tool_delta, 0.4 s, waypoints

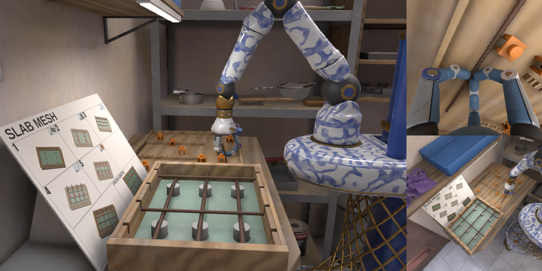R 78 384 1125, 0 100 0, -100 0 -1, 5, tips 0 -16 132, 7 3 133, -7 4 133. Base. Camera 390, 0 26 97, 100 -1 0

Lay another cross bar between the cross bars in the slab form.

R501500491500500500495t500504498i495498496m505497496 B500500500
